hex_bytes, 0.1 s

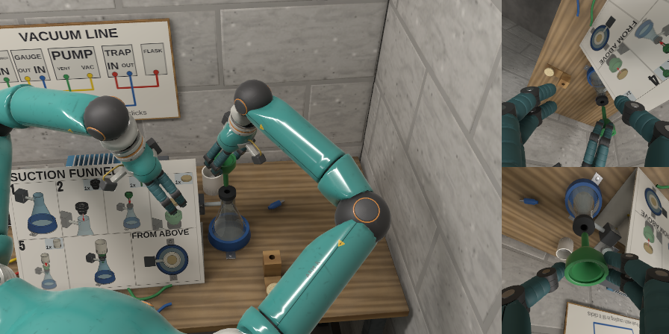R -57 833 907, -25 92 28, -74 0 -67, 42, tips 0 -30 145, 12 29 146, -12 30 147. L -171 778 756, 28 94 19, -58 0 82, 68, tips 0 43 146, 12 -42 147, -12 -42 147. Base. Camera 1097, 0 68 73, 100 0 0

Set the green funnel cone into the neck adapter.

8357F0882800800800C87800800800800800800800800800800800800800800800757800800800800800800800800800800800800
